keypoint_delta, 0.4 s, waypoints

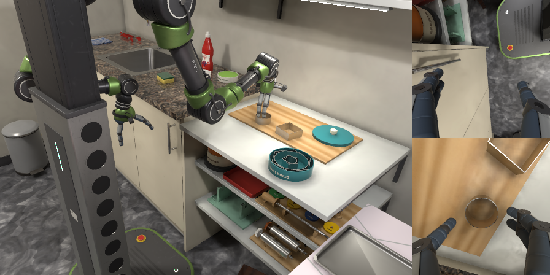R 266 595 1279, 0 100 0, -36 0 -93, 90, tips 0 -54 145, 12 53 147, -12 53 147. L -298 700 1226, 31 94 17, -82 35 -45, 126, tips 0 75 145, 12 -74 147, -12 -74 147. Base. Camera 1526, 1 50 86, 100 -2 0

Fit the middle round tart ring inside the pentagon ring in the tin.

R500511500497500491504500507t500505500i500495500m500496500 L500500500 B500500500
